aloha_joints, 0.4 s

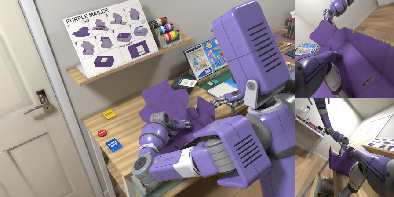R joints 35 41 3 94 109 -79 -74, 453 -222 860, 16 54 -83, 21 80 56, 96, tips 15 -36 106, 21 129 107, 4 131 108, -13 131 104. L joints 78 33 -62 92 77 -59 -48, 515 33 797, 17 -1 -99, -2 100 -2, 96, tips 15 37 106, 21 -130 107, 4 -130 109, -12 -131 104. Torso joints 397. Base. Camera -283 614 1736, 72 -40 -56, -55 -83 -12
[1.367, 0.581, -1.087, 1.598, 1.349, -1.031, -0.843, 1.00, 0.015, 0.037, 0.106, 0.021, -0.130, 0.107, 0.004, -0.130, 0.109, -0.012, -0.131, 0.104, 0.619, 0.712, 0.048, 1.640, 1.896, -1.375, -1.299, 1.00, 0.015, -0.036, 0.106, 0.021, 0.129, 0.107, 0.004, 0.131, 0.108, -0.013, 0.131, 0.104, 0.397, 0.000, 0.000, 0.000]

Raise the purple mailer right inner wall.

[1.363, 0.575, -1.096, 1.582, 1.344, -1.033, -0.850, 1.00, 0.016, 0.033, 0.109, 0.021, -0.129, 0.108, 0.007, -0.126, 0.112, -0.012, -0.132, 0.104, 0.942, 0.626, -0.221, 1.503, 1.825, -1.534, -1.287, 1.00, 0.015, -0.036, 0.106, 0.021, 0.131, 0.106, 0.004, 0.131, 0.108, -0.013, 0.131, 0.105, 0.396, 0.000, 0.000, 0.000]
